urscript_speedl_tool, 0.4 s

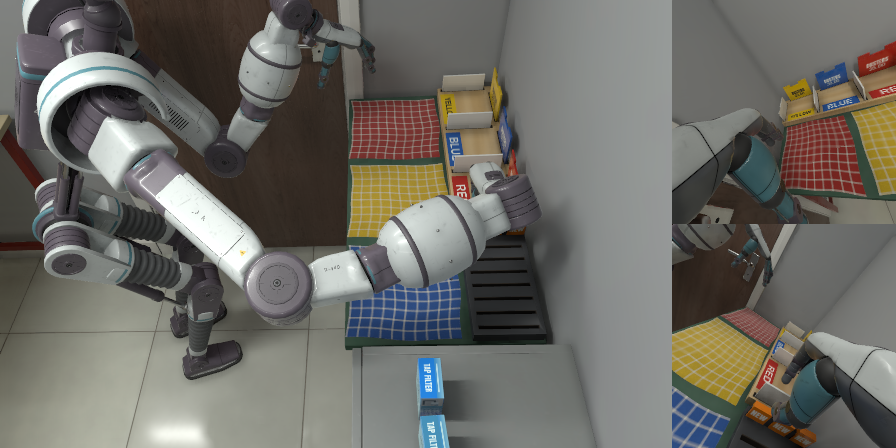R 241 988 824, 1 98 21, 3 -21 98, 20, tips 21 30 154, 23 86 155, 8 54 93. L -46 923 1239, 0 100 0, -91 0 -41, 119, tips 21 14 152, 30 -130 154, 6 -130 154. Base. Camera 1125, -6 78 62, 100 8 0

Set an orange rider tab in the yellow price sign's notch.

speedl(in_tool([0.003, -0.003, 0.003, 0.00, 0.00, 0.00]), a=5) # right
rq_move(237) # right
set_thumb([0.000, 0.013, -0.005]) # right
set_index([0.004, -0.026, -0.005]) # right
set_middle([-0.002, -0.001, -0.007]) # right
speedl(in_tool([0.000, 0.000, 0.000, 0.00, 0.00, 0.00]), a=5) # left
rq_move(0) # left
set_thumb([0.000, 0.000, 0.000]) # left
set_index([0.000, 0.000, 0.000]) # left
set_middle([0.000, 0.000, 0.000]) # left
set_base([0.000, 0.000, 0.000])
